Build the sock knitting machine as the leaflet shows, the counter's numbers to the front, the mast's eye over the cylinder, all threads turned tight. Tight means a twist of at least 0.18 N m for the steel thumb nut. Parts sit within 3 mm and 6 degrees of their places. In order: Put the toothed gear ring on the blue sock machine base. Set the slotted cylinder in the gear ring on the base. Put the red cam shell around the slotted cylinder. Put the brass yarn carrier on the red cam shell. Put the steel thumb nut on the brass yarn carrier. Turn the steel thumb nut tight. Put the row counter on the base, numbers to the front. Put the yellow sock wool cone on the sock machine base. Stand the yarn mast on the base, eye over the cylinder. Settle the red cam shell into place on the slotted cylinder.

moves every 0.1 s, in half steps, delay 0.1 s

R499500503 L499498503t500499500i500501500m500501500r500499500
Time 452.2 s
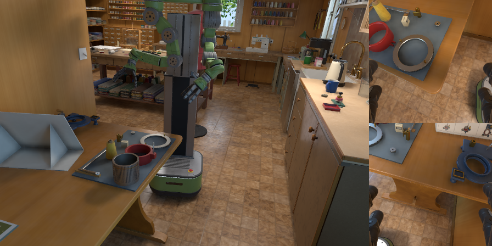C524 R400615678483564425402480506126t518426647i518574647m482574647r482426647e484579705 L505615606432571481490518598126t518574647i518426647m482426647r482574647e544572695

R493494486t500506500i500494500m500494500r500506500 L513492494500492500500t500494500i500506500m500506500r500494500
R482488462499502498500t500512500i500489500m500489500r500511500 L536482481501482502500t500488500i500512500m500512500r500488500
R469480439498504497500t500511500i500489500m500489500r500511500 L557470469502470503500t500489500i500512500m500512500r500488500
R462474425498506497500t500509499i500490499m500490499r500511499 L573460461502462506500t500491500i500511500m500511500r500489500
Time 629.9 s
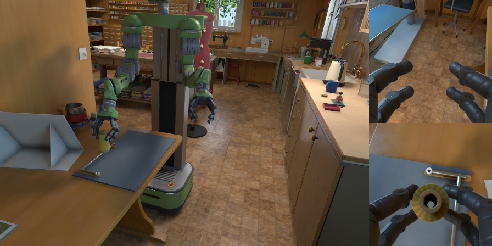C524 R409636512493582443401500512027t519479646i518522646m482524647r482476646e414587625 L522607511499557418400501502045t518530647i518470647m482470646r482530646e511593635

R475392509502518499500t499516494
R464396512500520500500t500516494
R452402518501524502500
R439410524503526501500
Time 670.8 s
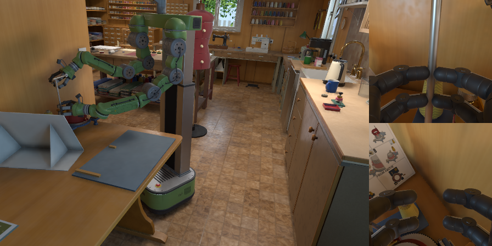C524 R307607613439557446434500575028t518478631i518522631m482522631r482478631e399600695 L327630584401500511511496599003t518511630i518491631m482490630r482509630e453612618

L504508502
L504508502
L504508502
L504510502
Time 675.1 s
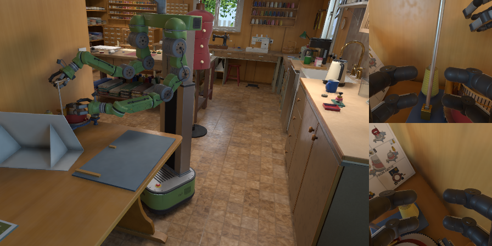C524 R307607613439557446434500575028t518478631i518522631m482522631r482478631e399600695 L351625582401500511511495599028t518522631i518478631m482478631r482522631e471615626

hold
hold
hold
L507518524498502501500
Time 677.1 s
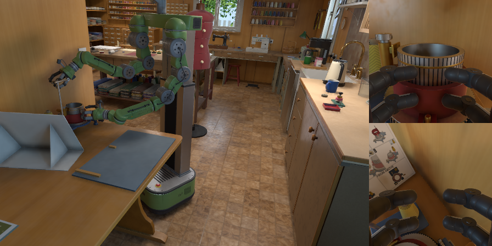C524 R307607613439557446434500575028t518478631i518522631m482522631r482478631e399600695 L348646613404500526526500596028t518522631i518478631m482478630r482522630e472621632

hold
hold
R507480510 L511498498r500500501
R512460518 L523494492
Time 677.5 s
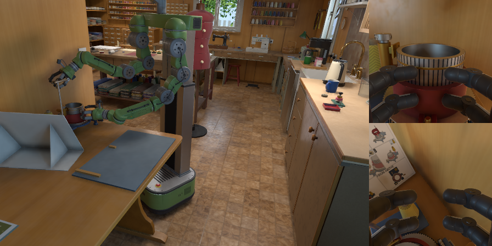C524 R307607613439557446434500575028t518478631i518522631m482522631r482478631e399600695 L347646613404500526526500596028t518522631i518478631m482478630r482522630e472621632

R518438527e502494503 L538490482e521492506
R522424533e499490503 L548484475e511494502
R524416537e492490498 L554478466
R526414538e488488496 L558474457e515500504
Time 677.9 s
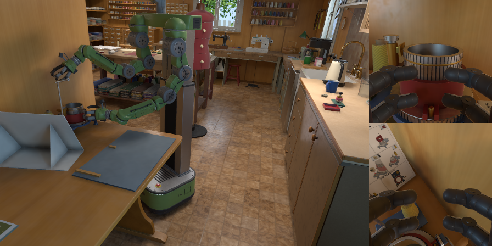C524 R310596618439557445434500575028t518478631i518522631m482522631r482478631e400598696 L354644610404500526526500596028t518522631i518478631m482478630r482522631e476620633

R524414539e481490489 L558466447e521494506
R523414538e476488485 L558460442e513492501
R521422534e483494489 L553460443e506488498
R519432528e478480488 L545462446e501494497
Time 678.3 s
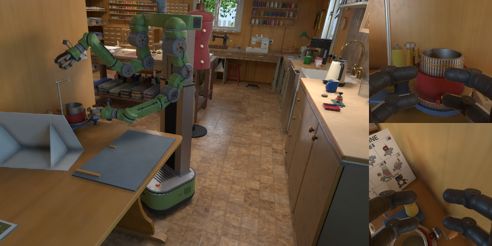C524 R315579626439557445434500575028t518478631i518522631m482522631r482478631e397597695 L365638600403500526526500597028t518522631i518478631m482478631r482522631e480619634

R514448522e482480491 L535466455
R511464517e483488489 L526474466
R507478510e488494493 L514484481
Re495498496
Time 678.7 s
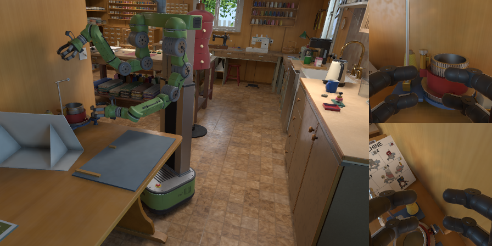C524 R318568630439557445434500575028t518478631i518522631m482522631r482478631e394594693 L373631590404500526526500596028t518522631i518478631m482478630r482522631e481617633

R501498502
hold
hold
hold
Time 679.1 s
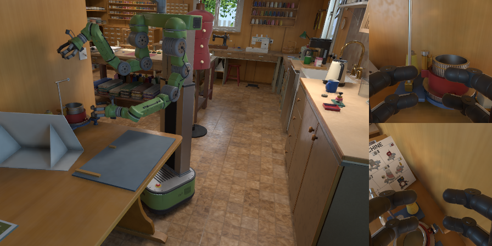C524 R318567631439557446434500575028t518478631i518522631m482522631r482478631e393593693 L374631589404500526526500596028t518522631i518478631m482478630r482522631e480617633

hold
hold
hold
hold
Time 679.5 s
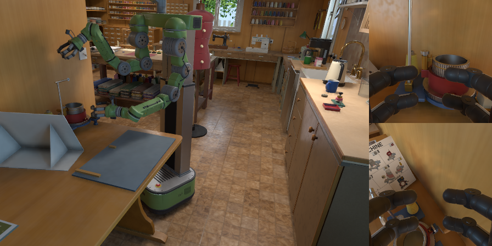C524 R318567631439557446434500575028t518478631i518522631m482522631r482478631e393593693 L374631589404500526526500596028t518522631i518478631m482478630r482522631e480617633

hold
hold
hold
hold
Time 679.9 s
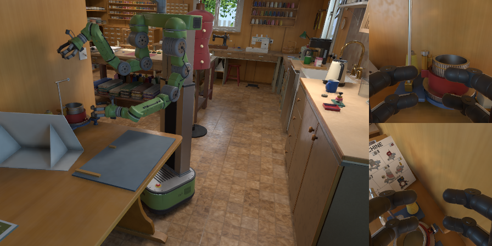C524 R318567631439557446434500575028t518478631i518522631m482522631r482478631e393593693 L374631589404500526526500596028t518522631i518478631m482478630r482522631e480617633

done
